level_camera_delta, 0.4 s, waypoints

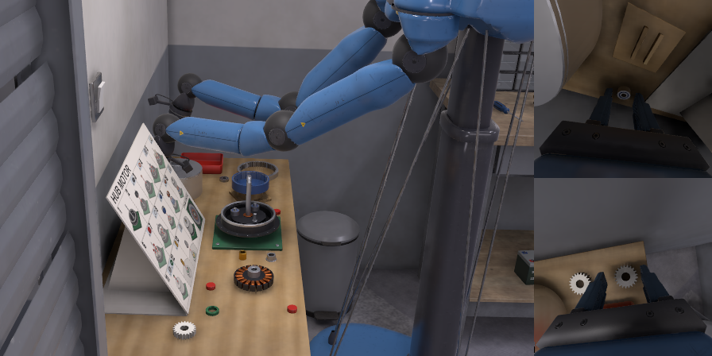R -290 798 1981, -37 93 -1, -2 0 100, 59. L -307 816 1641, -34 94 -6, 19 0 -98, 38. Base. Camera 838, 1 41 91, 100 -3 0

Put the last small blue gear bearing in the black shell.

R500500500 L500500500500500500462 B500500500
